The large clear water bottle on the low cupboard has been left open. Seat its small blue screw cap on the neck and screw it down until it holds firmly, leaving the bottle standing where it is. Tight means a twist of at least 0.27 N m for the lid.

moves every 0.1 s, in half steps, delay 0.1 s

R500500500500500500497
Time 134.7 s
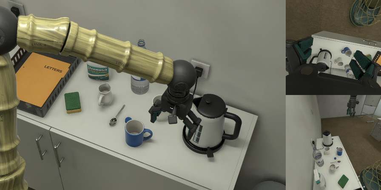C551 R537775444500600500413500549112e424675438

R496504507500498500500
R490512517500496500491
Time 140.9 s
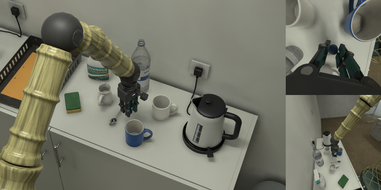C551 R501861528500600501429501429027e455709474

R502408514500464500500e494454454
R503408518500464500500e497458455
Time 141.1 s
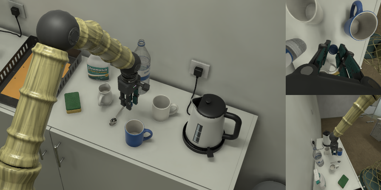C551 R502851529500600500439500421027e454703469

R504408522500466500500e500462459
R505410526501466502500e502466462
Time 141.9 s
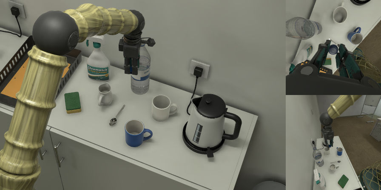C551 R504812543500600500489500401027e456690453

R512444569500464500500e522522515
R514458577501466502500e528534528
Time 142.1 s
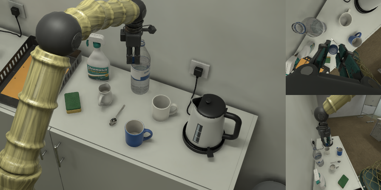C551 R505805550500600500503500400027e457691454

R515470583501466502500
R515484583502468499500
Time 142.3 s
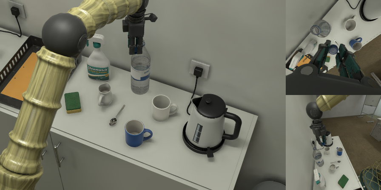C551 R507800558500600499516499401027e460695457

R514494577502470499500
R509500558502478499500
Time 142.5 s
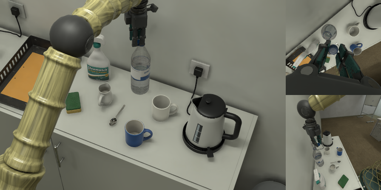C551 R509798567500600499528499404027e464701461

R506502538502486499500
R503502518
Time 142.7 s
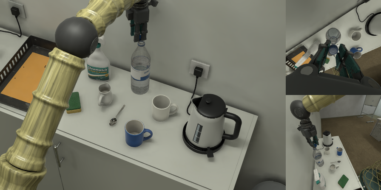C551 R510799574500600500536500407027e466707467

hold
R499500498500500500500
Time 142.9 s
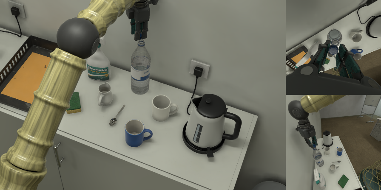C551 R510799574500600500537500407027e467708467

hold
R498500501
hold
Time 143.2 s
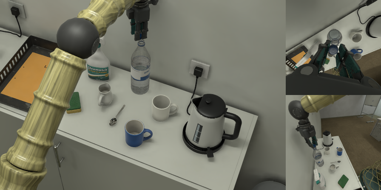C551 R510799574500600500537500407027e467708467

hold
hold
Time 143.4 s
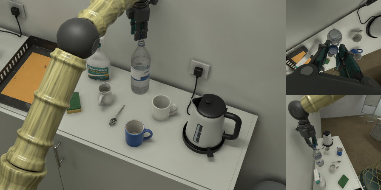C551 R510799574500600500537500407027e467708467

hold
R506504500
R512508499
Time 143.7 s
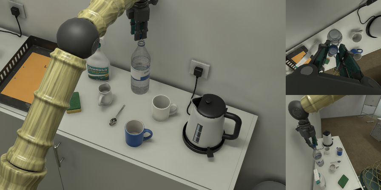C551 R510799574500600500537500407027e467708467

R514512498
R512514499
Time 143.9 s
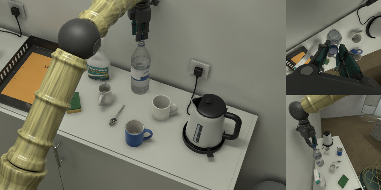C551 R512800574500600500537500407027e468709467

R506514500
R502512501
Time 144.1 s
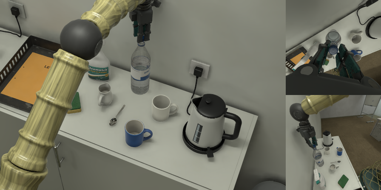C551 R513802574500600500536500407027e469710468

R500508500
hold
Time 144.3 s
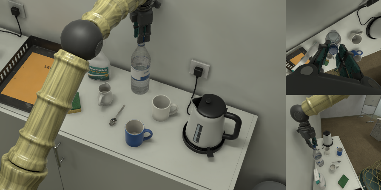C551 R513803574500600500537500407027e469710468

R498500501
R498500501
hold
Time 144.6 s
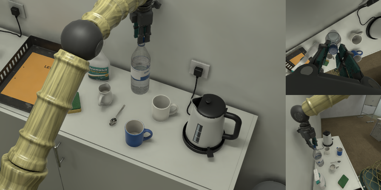C551 R513803574500600500536500407027e469710468

hold
R500500500
R498502501
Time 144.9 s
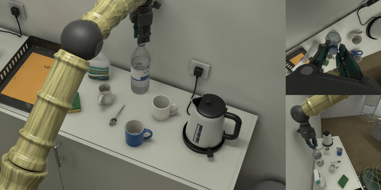C551 R513803574500600500537500407027e469710468

R498504501
R498506501
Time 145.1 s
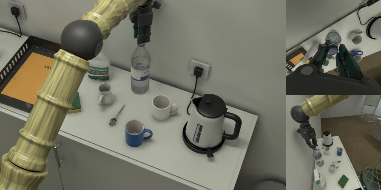C551 R513804574500600500537500407027e469710468

R499508498
R499510498
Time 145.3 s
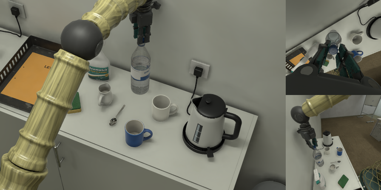C551 R513804574500600500537500407027e469711468

R500516500
R500520500
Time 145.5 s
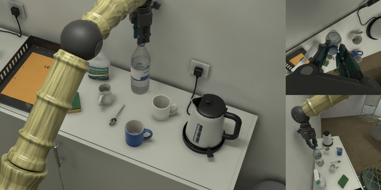C551 R513804574501600500537500407027e469710468

hold
hold
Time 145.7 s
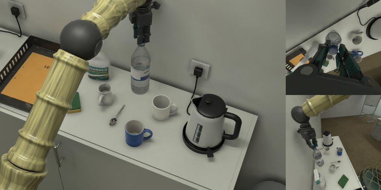C551 R513804574501600500537500407027e469711469

R500512500
R499504498
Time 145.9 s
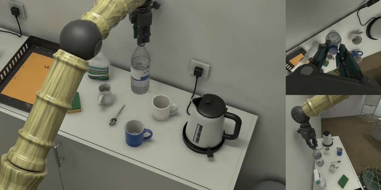C551 R513804574501600500537500407027e469711469

R501498498
R501492498
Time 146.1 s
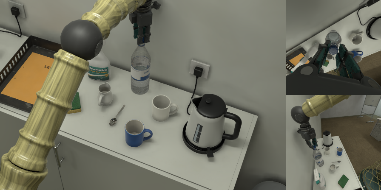C551 R513804574500600500537500407027e469711468

R500492500
R498494501
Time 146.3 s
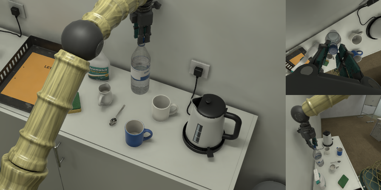C551 R513803574500600500536500407027e469710468

hold
hold
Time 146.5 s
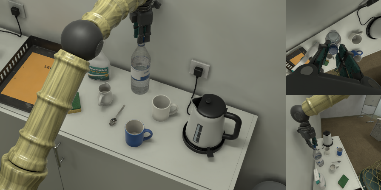C551 R513803574500600500537500407027e469710468

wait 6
R500502500
R500504500
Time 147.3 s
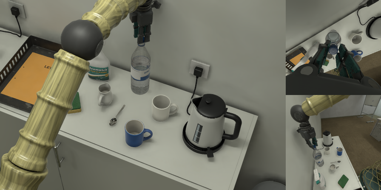C551 R513803574500600500537500407027e469710468

R500506500
R498506501
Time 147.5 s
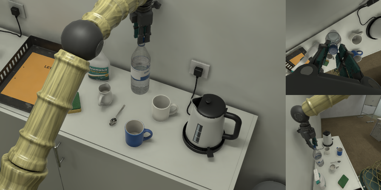C551 R513804574500600500537500407027e469710468

R498508501
R498508501e495502505
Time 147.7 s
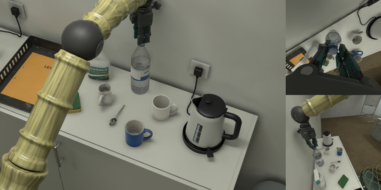C551 R513804574500600500537500407027e469711468

R500510500e495502505
R500510500
